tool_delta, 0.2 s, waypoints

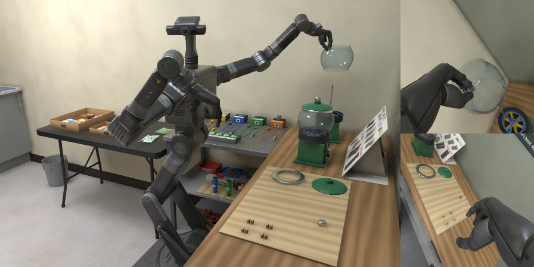R 14 316 982, 0 100 1, 99 0 11, 36, tips 15 12 125, 15 81 126, 6 44 74, -10 41 66, -21 39 60. L 702 169 1845, 37 92 15, -86 39 -33, 0, tips 15 -40 123, 24 -52 125, 6 -54 125, -10 -43 56, -22 -42 51. Base. Camera 718, -1 33 94, 100 2 0

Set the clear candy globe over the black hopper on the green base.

R504502498500500500499t501499500m500500500r500500500l500500500 L496498503500500500500t510464479i494522488m498523483r500500500l500500500
